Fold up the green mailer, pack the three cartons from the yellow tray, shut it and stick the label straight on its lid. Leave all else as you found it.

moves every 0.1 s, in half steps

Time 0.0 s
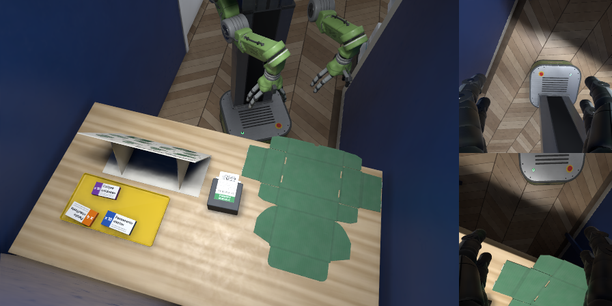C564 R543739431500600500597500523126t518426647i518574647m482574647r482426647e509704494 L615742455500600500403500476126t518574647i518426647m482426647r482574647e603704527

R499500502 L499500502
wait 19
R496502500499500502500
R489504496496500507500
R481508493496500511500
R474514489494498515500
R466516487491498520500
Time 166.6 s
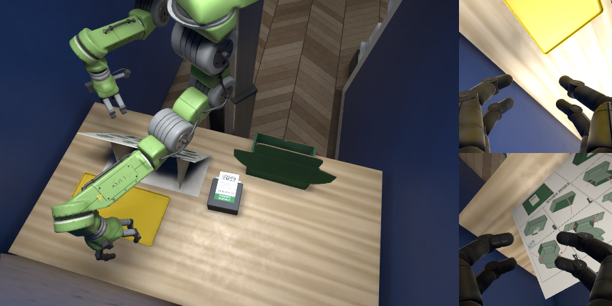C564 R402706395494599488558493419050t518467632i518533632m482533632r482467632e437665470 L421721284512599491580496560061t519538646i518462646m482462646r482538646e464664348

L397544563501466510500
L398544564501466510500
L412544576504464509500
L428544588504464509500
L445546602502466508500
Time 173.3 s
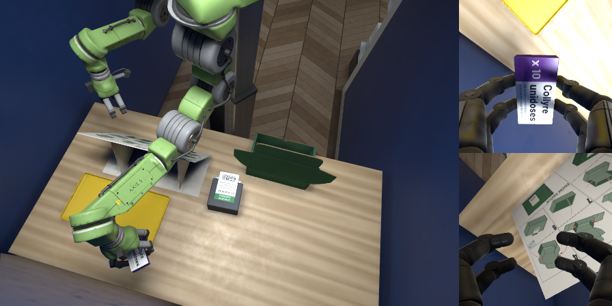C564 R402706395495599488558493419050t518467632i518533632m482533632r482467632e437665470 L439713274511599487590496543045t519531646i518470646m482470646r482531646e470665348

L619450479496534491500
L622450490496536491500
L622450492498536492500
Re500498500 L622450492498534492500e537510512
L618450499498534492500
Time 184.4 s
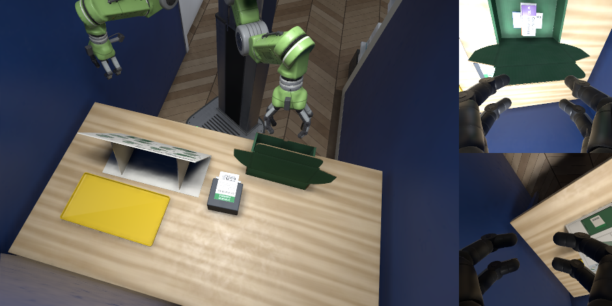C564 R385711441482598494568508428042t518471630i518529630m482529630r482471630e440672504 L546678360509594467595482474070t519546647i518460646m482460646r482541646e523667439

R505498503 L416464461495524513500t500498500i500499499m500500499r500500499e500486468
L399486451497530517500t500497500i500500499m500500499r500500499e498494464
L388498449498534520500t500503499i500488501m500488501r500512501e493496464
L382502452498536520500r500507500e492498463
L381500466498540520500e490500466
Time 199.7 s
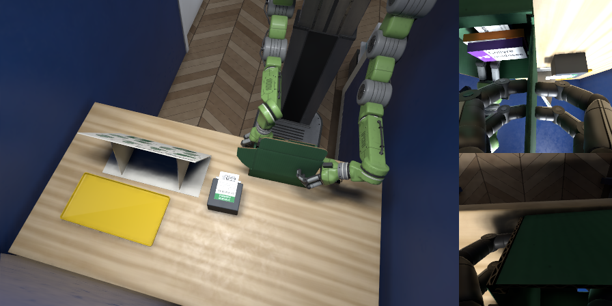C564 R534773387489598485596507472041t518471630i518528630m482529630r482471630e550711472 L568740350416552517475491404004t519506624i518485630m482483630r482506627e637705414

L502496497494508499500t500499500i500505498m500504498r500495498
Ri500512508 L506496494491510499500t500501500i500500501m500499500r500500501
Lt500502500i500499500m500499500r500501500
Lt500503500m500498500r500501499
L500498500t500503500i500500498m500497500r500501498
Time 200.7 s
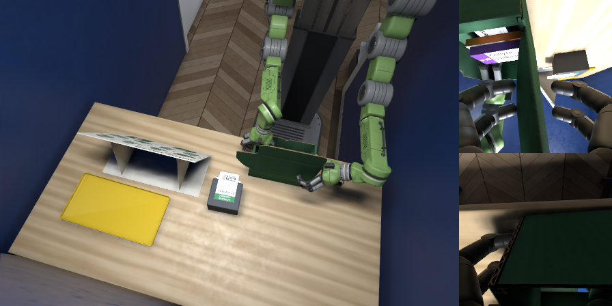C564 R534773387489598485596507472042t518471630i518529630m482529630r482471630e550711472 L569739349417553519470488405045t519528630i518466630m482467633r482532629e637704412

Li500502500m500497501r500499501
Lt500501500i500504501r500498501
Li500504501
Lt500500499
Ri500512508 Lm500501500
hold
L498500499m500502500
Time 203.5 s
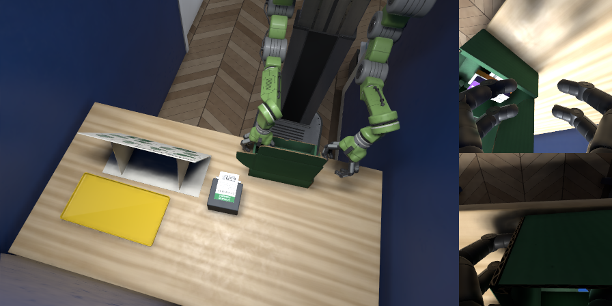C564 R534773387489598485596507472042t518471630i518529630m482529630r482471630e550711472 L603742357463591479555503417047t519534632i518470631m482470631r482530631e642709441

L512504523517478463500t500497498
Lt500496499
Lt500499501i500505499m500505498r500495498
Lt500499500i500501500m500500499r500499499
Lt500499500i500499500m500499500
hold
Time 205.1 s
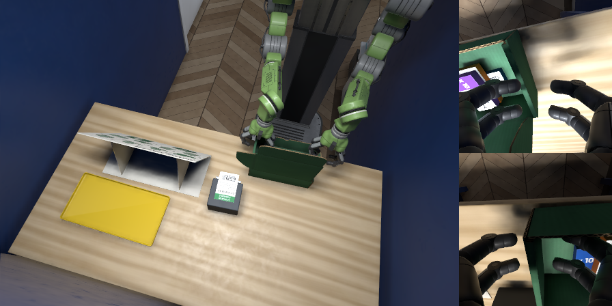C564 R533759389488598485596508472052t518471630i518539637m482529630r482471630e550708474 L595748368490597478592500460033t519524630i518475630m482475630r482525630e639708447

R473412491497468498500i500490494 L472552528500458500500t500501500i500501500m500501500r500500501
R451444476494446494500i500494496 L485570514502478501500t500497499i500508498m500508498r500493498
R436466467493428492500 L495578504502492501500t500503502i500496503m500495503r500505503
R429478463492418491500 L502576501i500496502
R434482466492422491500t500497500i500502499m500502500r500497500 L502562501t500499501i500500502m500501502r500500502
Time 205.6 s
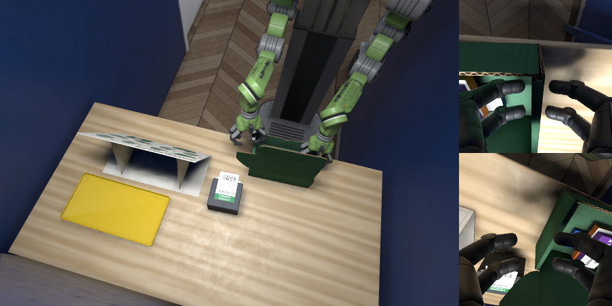C564 R520744383503597478598502522042t518471630i518529631m482529630r482471630e544704466 L591765371495597477598500479029t519523630i518478630m482479630r482522630e638711449

R458486480494450494500t500493505i500508507m500508507r500492507 L501534503t500494501i500504501r500496501
R484492495t500490512i500513515m500513515r500487515 L501510503t500493500i500505500m500505500r500495500
Rt500489513m500510513r500490513 Lt500495500i500505500m500505500r500495500
Rm500505507r500495507 Lt500497500i500505500m500505500r500495500
Lt500498500i500505500m500505500r500495500
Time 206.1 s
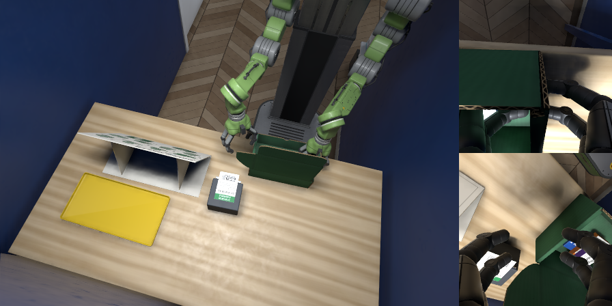C564 R515743380511597477590500543069t518458645i518543645m482543645r482457645e540703462 L591770372495597477598500479016t519516631i518484631m482485631r482516631e639712449

Lt500497500i500505500m500505500r500495500
Lt500497500i500505500m500505500r500495500
Lt500496500i500505500m500505500r500495500
Lt500496500i500500499m500500499r500500499
Lt500498498i500505497m500506497r500494497
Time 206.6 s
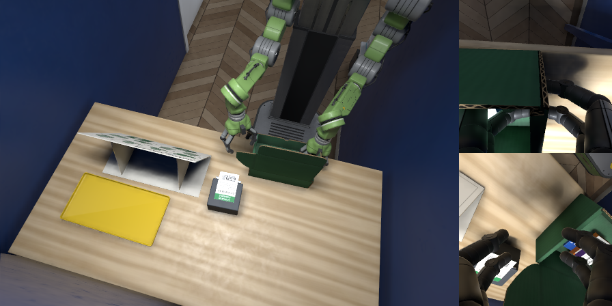C564 R515743380511597477590500543070t518457645i518543645m482543645r482457645e540703462 L591770372495597477598500479007t519512631i518489631m482489631r482512631e639712449

Lt500491493i500517489m500517489r500482489
Lt500484487i500526480m500526479r500474480
Lt500483487i500527478m500528477r500472477
hold
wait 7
R501498498498498499500 L503498502
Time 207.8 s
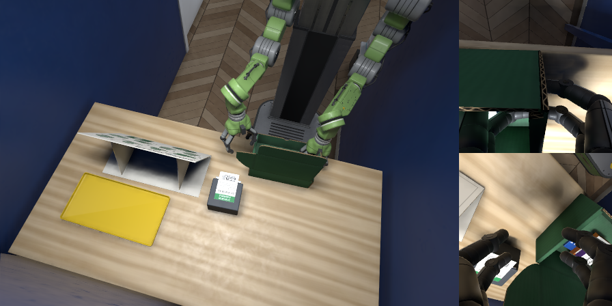C564 R515743380511597477590500543070t518457645i518543645m482543645r482457645e540703462 L591770372495597477598500478004t519511630i518491630m482491630r482511630e639712449

R499496490490494494500 L516500496
R496494479479490488500 L529500489500502500500
R494492471474486485500 L536498486
R494490471475486483500 L536498486500502500500
R494490471475486483500 L535498488500502500500
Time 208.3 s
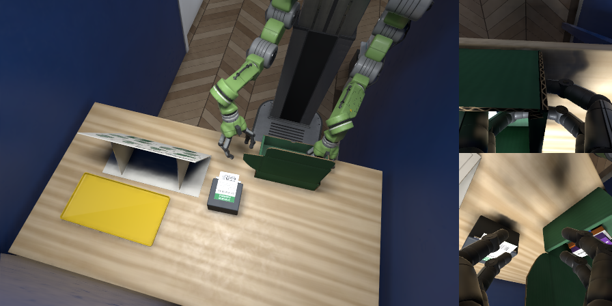C564 R514741373525589462585498552070t518457645i518543645m482543645r482457645e537704461 L599770368494597477597500477004t519511630i518491630m482491630r482511630e640713450

R494490471472486484500 L535500488500502500500
R495492472472486484500 L536500486498502499500
R495492472474488485500 L535500488498502499500
R494492471474488485500 L523502492
R494492474474488485500 L510504499
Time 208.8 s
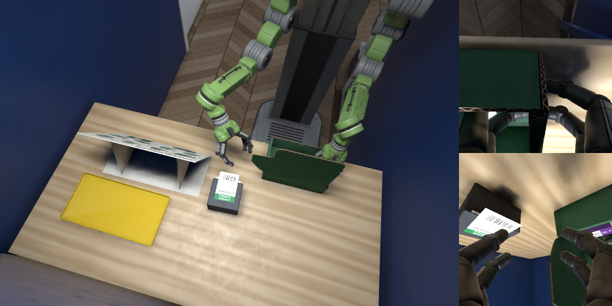C564 R513739364543574448578499563070t518457645i518543645m482543645r482457645e532705459 L606770365494597477597500475004t519511630i518490630m482491630r482511630e642713450

R497494482483492490500 L502504501500500500500
hold
hold
hold
hold
hold
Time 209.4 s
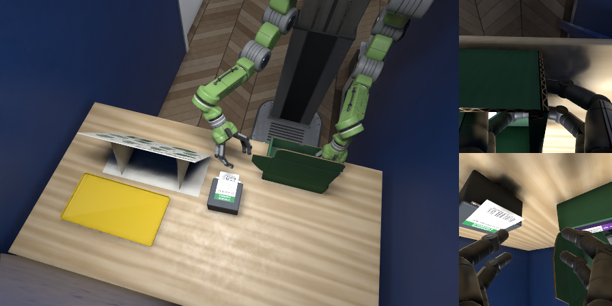C564 R513738363546569445577500564070t518457645i518543645m482543645r482457645e530706458 L606770365494597477597500475004t519511630i518491630m482491630r482511630e642713450

hold
R504498500
hold
hold
hold
R489498459491506492500
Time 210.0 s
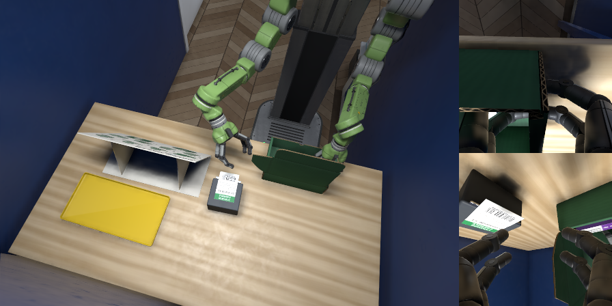C564 R513738362546569444577500564070t518457645i518543645m482543645r482457645e530706458 L606770365494597477597500475004t519511630i518491630m482491630r482511630e642713450

R477498415483512486500
R474498402485508489500
R484498412490500494500
R514496432488486493500
R543498453485476489500
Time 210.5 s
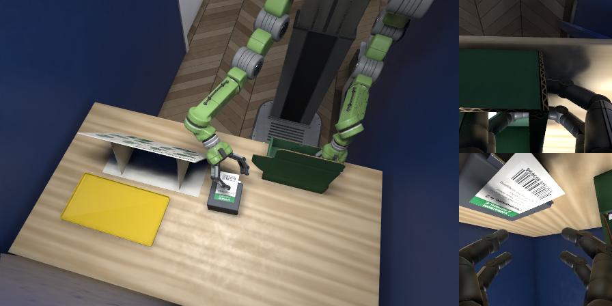C564 R512738340555557439575499567070t518457645i518543645m482543645r482457645e521700444 L606770365494597477597500475004t519511630i518491630m482491630r482511630e642713450

R555498485485474487500
R552498514485478487500
R541500540491484492500
R531498555496490495500
R528498560498490499500
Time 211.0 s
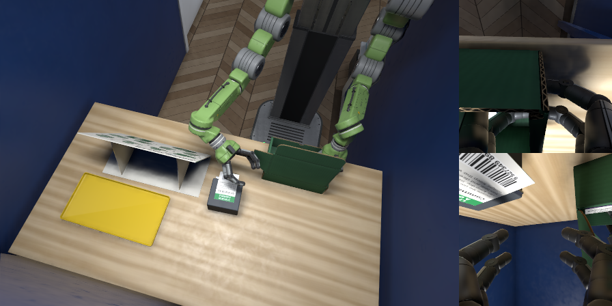C564 R522738347568547444564500577070t518457645i518543645m482542645r482457645e523702445 L606770365494597477597500475004t519511630i518491630m482491630r482511630e642713450

R532498556500488500500
R538496545499486497500
R542494536498484496500 L503504502
R546492524498480496500i500503500
R549490512499478497500m500503500
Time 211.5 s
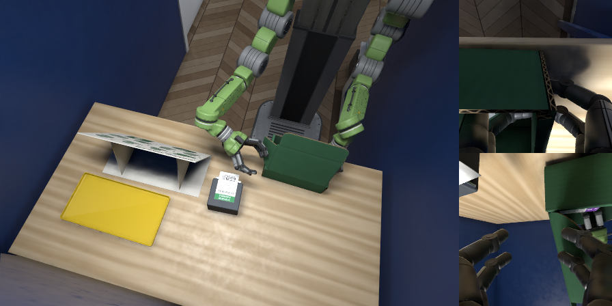C564 R532736357576545453552500585070t518457645i518543646m482539645r482457645e527705451 L606770366493597477596500474004t519511630i518491630m482491630r482511630e642713450

R553492501502476501500i500501500m500505500 Lt499483488i501527480m501528477r501471477
R556496491503474506500m500507500
R559500481501472510500m500509501
R560500472497470512500t500503496i500497496m500506497r500503496
R552496470489472515500t500505493i500495493m500501493r500505493
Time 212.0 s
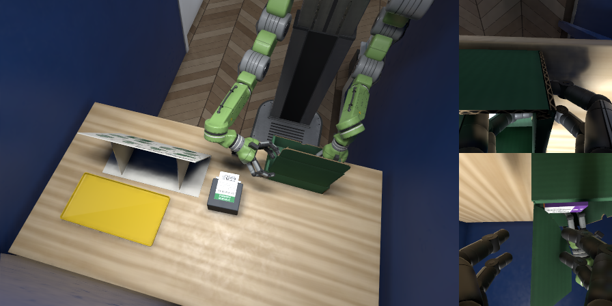C564 R546736354582550473529503596066t518459643i518541643m482541642r482460643e528700441 L606770365493597477597501475004t519511630i518491630m482491630r482512631e642713450

R537492475482476515500t500505493i500495493m500495493r500505493
R524496491485486510500t500504495i500496493m500501502r500504493
R514502499t500503496i500496493r500504493
R510506503499500502500i500496493m500501504r500504493
R510508503t500501498i500495496r500505496
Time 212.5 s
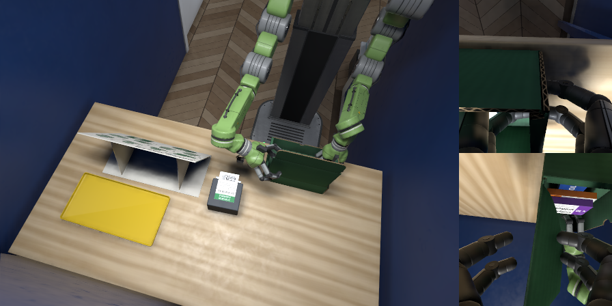C564 R551736352582553476520513597052t518465635i518533632m482542642r482468631e530699437 L606770365494597477597500475004t519511630i518491630m482491630r482511631e642713450

R511508504t500502497i500495498r500505498
R510508506t500503496i500495499r500505499
R510508506t500503497i500495499r500505500
R511508504t500502499i500495500r500505500
R511508504t500502500i500495500r500505500
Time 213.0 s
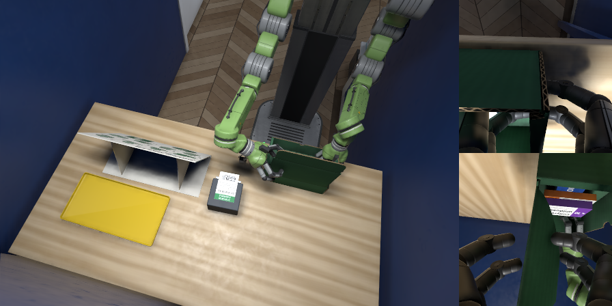C564 R553738353581553476520512597041t518469631i518526630m482541642r482475630e531701439 L606770365494597477597500475004t519511630i518491630m482491630r482511631e642713450

R510506503t500502500i500499500r500505500
R508504502t500502500i500501500r500505500
R504504500t500502500r500505500
Rt500505500r500499500
R503500499t500506500
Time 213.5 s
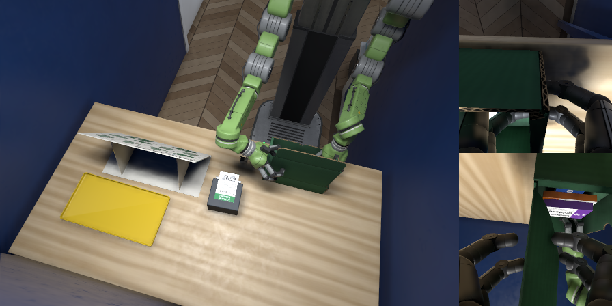C564 R554739353581553476520512597037t518474631i518527630m482541643r482479630e532701439 L606770365494597477597500475004t519511630i518491630m482491630r482511631e642713450

R501498498
Ri500500501
R501498498t500501500
R501500498t500501500
R501500498t500498499i500497499m500496499r500503499
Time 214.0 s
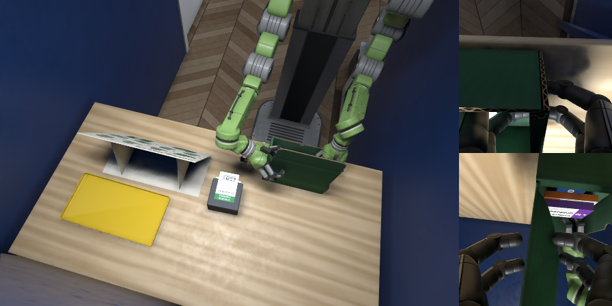C564 R554739352582553476520512597034t518477631i518528631m482541643r482477630e532701439 L606770365494597477597500475004t519511630i518491630m482491630r482511631e642713450

R501500498t500500499i500494498m500491499r500506498
R501498498t500500499
R499498497i500494498
Rt500502499i500494498m500494498r500504498
Rt500502499i500494498m500493497r500505498 Li501527480m501528476r501471476
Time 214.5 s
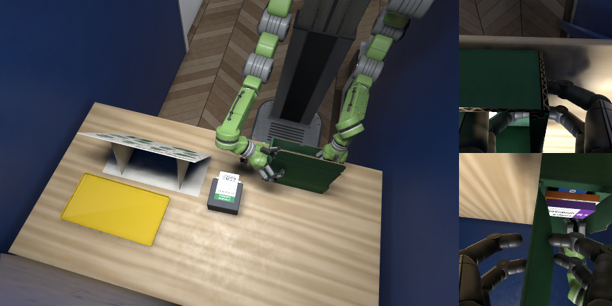C564 R554739352581553476520512597029t518477629i518523629m482533641r482482629e532701438 L606770365494597477597500475004t519511630i518491630m482491630r482511631e642713450

Rt500503499i500494498m500493497r500506498
Rt500503500i500493498m500494497r500507498
Rt500504499i500493497m500494496r500507497
Rt500504499i500492497m500494495r500507497
Rt500504499i500491497m500495495r500508497
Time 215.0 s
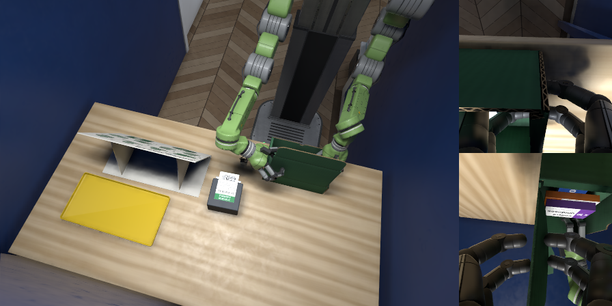C564 R554739352581553476520512597018t518483628i518517628m482523635r482487628e532701438 L606770365494597477597500475004t519511630i518491630m482491630r482511631e642713450

Rt500508499i500488497m500493490r500512496
Rt500508498i500488496m500494491r500512495
Rt500507498i500488495m500495494r500512495
Rt500505499i500487494m500497498r500512494
Ri500486494
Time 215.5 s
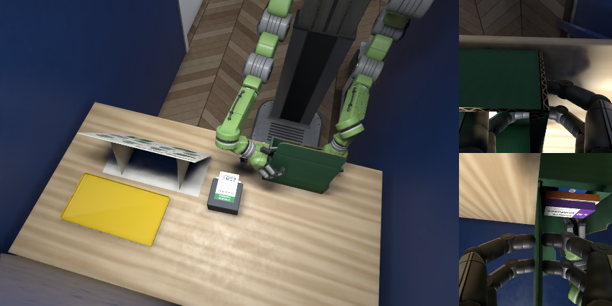C564 R554739352581553476521512597005t518493626i518514629m482515625r482492628e532701438 L606770365494597477597500475004t519511630i518491630m482491630r482511631e642713450

Ri500486493m500498500r500512493
Rt500501499i500488494r500510494
Ri500495498m500499500r500504498
Rt500499500i500501500m500501500r500499500
Rt500498500m500502500
Rt500498501i500502500m500503500r500498500
Rt500497500i500502500m500503500r500498499
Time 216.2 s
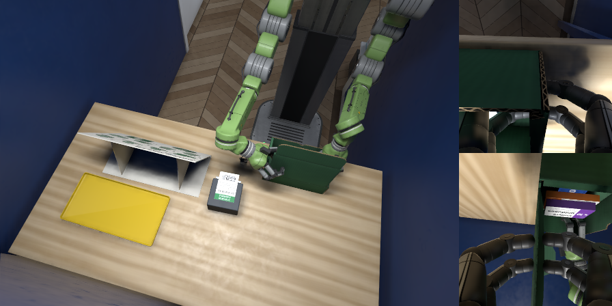C564 R554739352581553476520512597008t518492626i518516629m482517626r482490630e532701438 L606770365494597477597500475004t519511630i518491630m482491630r482511631e642713450

Rt500493501i500505499m500506500r500494499
Rt500486503i500512500m500514504r500484500
Rt500481504i500519502m500522512r500477500
Rt500485503i500512501m500523513r500483500
Rt500492502i500504501m500518510r500493501
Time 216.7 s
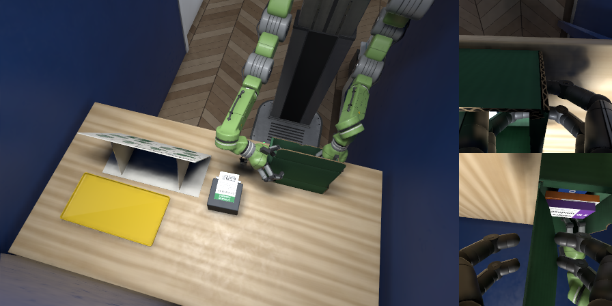C564 R554739352581553476520512597044t518472630i518532631m482540637r482469630e532701438 L606770365494597477597500475004t519511630i518491630m482491630r482511631e642713450

Rt500497501i500499500m500510505r500500501
Rt500499500m500502502
Rm500490496
Ri500498500m500487493
Rm500488492
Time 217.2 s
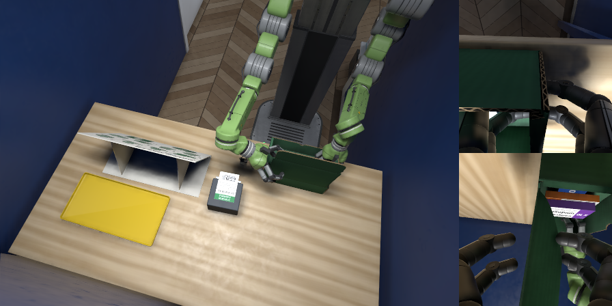C564 R554739352581553476520512597046t518469631i518532631m482541638r482469630e532701438 L606770365494597477597500475004t519511630i518491630m482491630r482511631e642713450

Ri500499500m500491493
Rm500493495
Rm500494496
hold
Rm500495498
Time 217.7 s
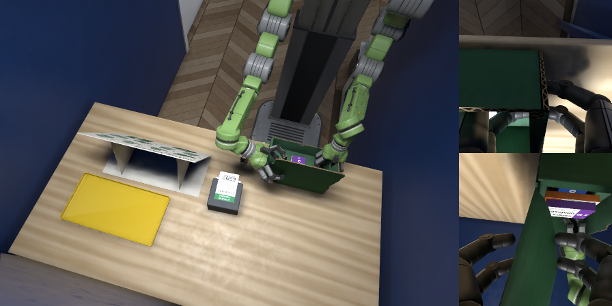C564 R554740352581553476520513597046t518469631i518531631m482535632r482468631e532701438 L606770365494597477597500475004t519511630i518491630m482491630r482511631e642713450

Rm500494499r500501500
R500498500
hold
Rr500502500
Rm500494499
R500498500
hold
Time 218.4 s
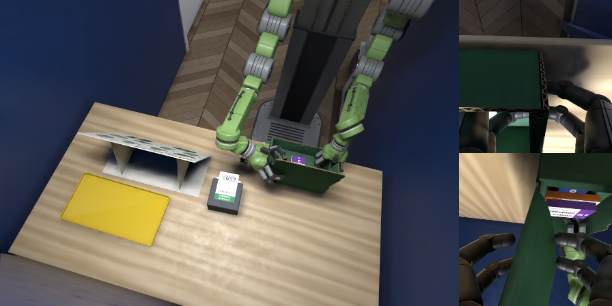C564 R554739351581553476520513597046t518469631i518531631m482534632r482469631e532701438 L606770365494597477597500475004t519511630i518491630m482491630r482511631e642713450

hold
Rm500495500
R496498502500502500500t500498502i500504503m500498505r500498503
R474496508505512496500t500494507i500507508m500503511r500494509
R449496517512526491500t500495506m500504510r500493508 Lt500486490i501522484m501524481r501475481
R436494523515534490500m500504507r500496504 Lt500495497i500510495m500510494r500489494
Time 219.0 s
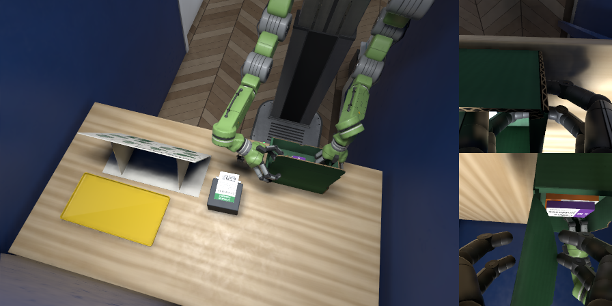C564 R549739353580552471530508595058t518464637i518537637m482538643r482463638e530702441 L606770365494597477597500475004t519511630i518491630m482491630r482511631e642713450

R434496526515538490500t500502499i500497496m500502502r500502496 L499502502500500500500t500501500i500501500m500500501r500499500
R433496528513546501500t500507493i500495493m500501500r500505493 Lt500501500i500499500m500499500r500501500
R436498535515556511500i500495493r500505493 L501502503t500502500i500498500m500498500r500502500
R463498548525554524500t500502496i500496497r500505496 L501500503500498500500t500503500i500498500m500498500r500502500
R491496559540544535500t500498499i500496499r500504498 L501494503t500502500i500499500m500498500r500501500
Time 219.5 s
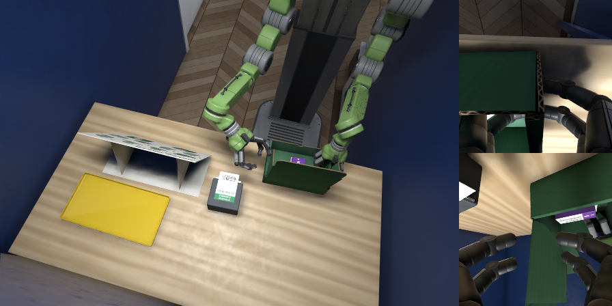C564 R532739361560561448567498575046t518470631i518532631m482544645r482468631e534709459 L606770365494597477597500476009t519514630i518488631m482489631r482514631e642713450

R506494566550540541500 L502460501t500507500i500492500m500491500r500507500
R506496566555540541500t500499500 L502422501t500511500i500485499m500486499r500511499
R506498566554538538500t500502500 L500400500i500488500
R505498563552536537500 L504402500500502500500t500498500i500499500m500499500r500499500
R503498543535524527500t500502500 L539422485497518501500t500501500i500499500m500498500r500501500
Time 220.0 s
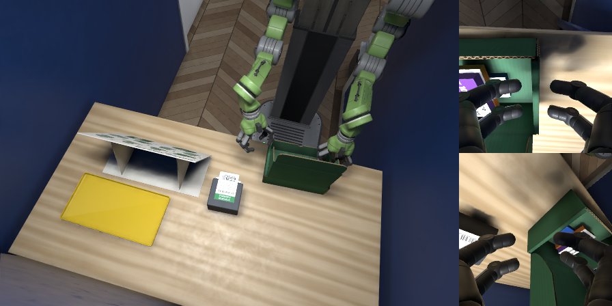C564 R532739378517594470589498545043t518470631i518529631m482543645r482471631e544705466 L606752365493597476597501476031t519523630i518476631m482477630r482523630e641708449

R501498519515510513500t500501502i500493498m500489499r500507498 L574450471495534501500t500507500i500494500m500493500r500507500
Rt500497501i500500499m500498498r500501500 L565474475496528500500t500513504i500487505m500487505r500514505
Rt500501499i500502500m500495490r500499500 L528490491498512499500t500513510i500484513m500483513r500517513
Rm500493487 L504498500t500515515i500486514m500486514r500514514
Rt500500501i500498500m500492495r500502500 L501500503500500500500t500515511i500483510m500483510r500517510
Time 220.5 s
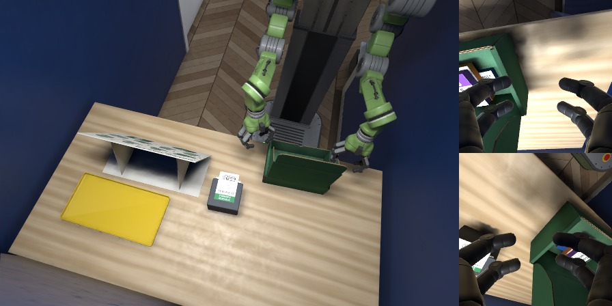C564 R531739380510597476591500541042t518470631i518528630m482534636r482472630e545703465 L617745361489596475592500460064t519539641i518459643m482459642r482541642e643707448

Rt500510496i500485494m500484497r500515494 Lt500516505i500483504m500483504r500517504
Rt500501500i500501500m500498497r500499500 Lt500516501i500482501m500482501r500518501
Lt500516500i500486500m500486500r500514500
hold
L501498503
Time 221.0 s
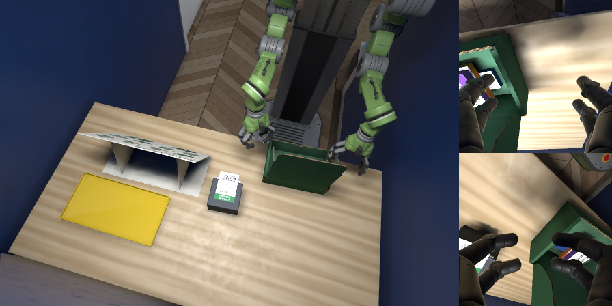C564 R531739380510597476591500541039t518472631i518527630m482527631r482473630e545703465 L617745361489596475592500460110t519563647i518437647m482437647r482564647e643707448

Rt500499500
L503498502
L503498502
hold
hold
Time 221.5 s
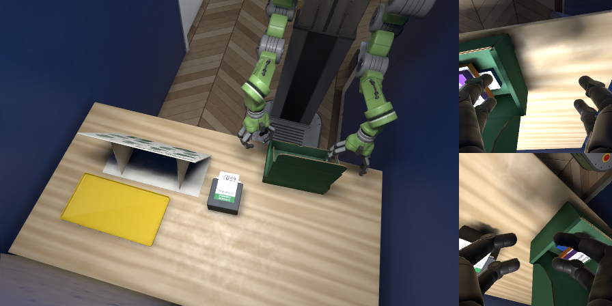C564 R531739380510597476591500541042t518471631i518529630m482529631r482471630e545703465 L617745361489596475592500460115t519566647i518435647m482435647r482565647e643707448

R493496475481484485500t500496501i500505502m500505502r500495502 L519496455489518507500
R488492449460466470500t500493507i500510510m500510510r500489510 L540494407478536515500
R482490436448460463500t500488513i500512514m500510513r500488514 L552494382471542518500
R483490434445460463500t500491512i500509511m500509511r500491511 L547500386475536515500
R490492437449458464500 L525526406498504503500
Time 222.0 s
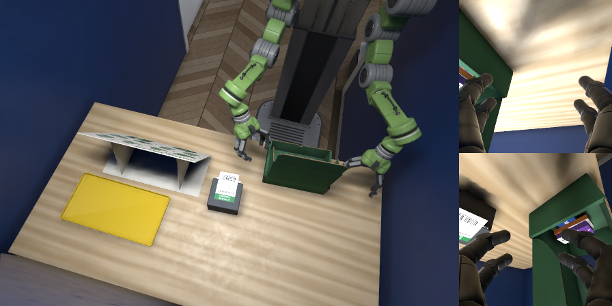C564 R529737367541580455577496564067t518459643i518542644m482541643r482458643e538707462 L626745340471589466578502438115t519566647i518435647m482435647r482565647e646709436

R505494440455458462500t500498502 L500554428524468491500
R519496447463458465500t500500499 L483568442540450484500
R532500456472460468500t500500499 L477568448542448480500
R543500469483464478500t500499500 L469560457536454482500
R550498481491470488500 L461552471527462486500
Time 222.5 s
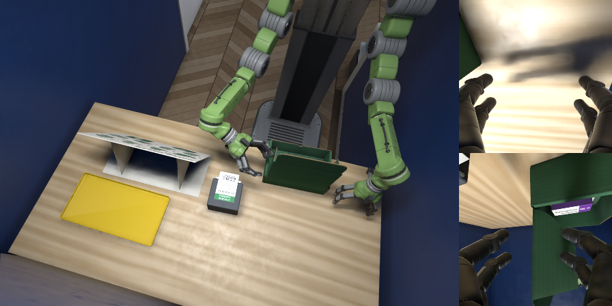C564 R536736354576550459548499588069t518458645i518543645m482543645r482457645e528703447 L623761325490599488595506470115t519566647i518435647m482435647r482565647e640698409

R550496485497474498500 L450538494515478490500
R544494488500480504500 L443526511505492496500
R517496498501494503500 L450518522e476510505
R488498509499508497500 L466512522e487514511
R473500514499514495500 L484506516e495510509
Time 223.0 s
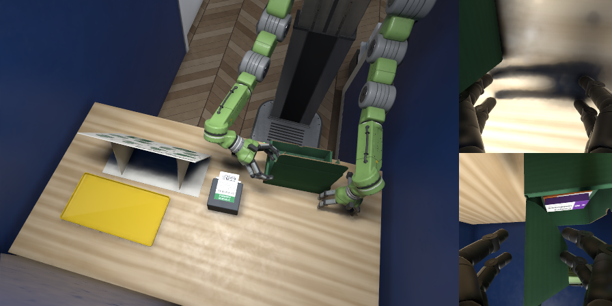C564 R543736353581548467538500593070t518457645i518543645m482543646r482457645e528701442 L611769326495600494598503479115t519566647i518435647m482435647r482565647e632696404

R474498513498514496500 Le497500501
R481500510498512499500 L501500503
R484500507500510500500
R482500508502510504500
R476496514505516507500
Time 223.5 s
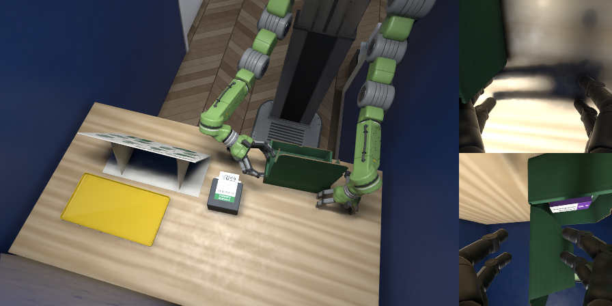C564 R537736354577548458547500588070t518457645i518543645m482543646r482457645e528704447 L610769327495600494598503479115t519566647i518435647m482435647r482565647e632696405

R469496530512526516500
R466496547520536525500
R470492559528544532500
R478492561529544533500
R490494541519528523500
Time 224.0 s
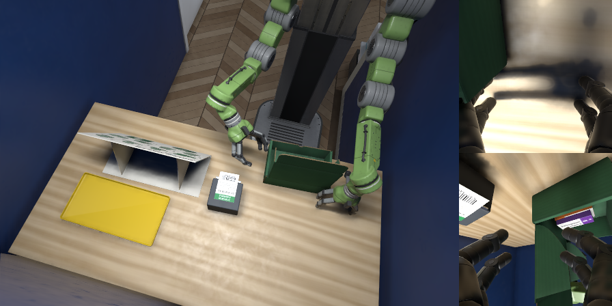C564 R528736364552568449571499571070t518457645i518543645m482543646r482457645e537708463 L610769327495600494598503479115t519566647i518435647m482435647r482565647e632696405

R498498515508510509500
hold
hold
hold
R502498504500500500500
